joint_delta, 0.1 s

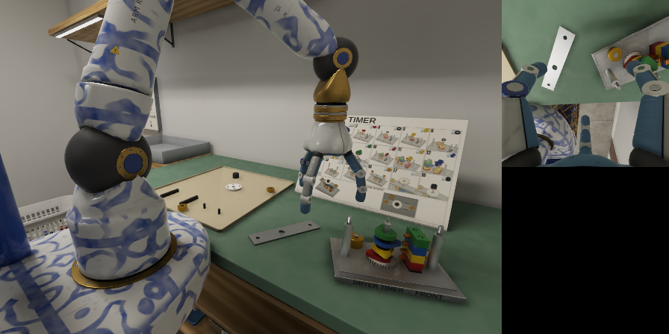R joints -5 15 -51 118 17 52 70, 351 -236 132, 2 1 -100, -57 -82 -2, 130, tips 0 -70 147, 64 37 147, -64 37 147. Torso joints 522. Base. Camera -96 -367 320, 79 55 -29, 57 -82 0

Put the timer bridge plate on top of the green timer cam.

R459492510544493459535486t500505499i491495499m509495499 B500500500
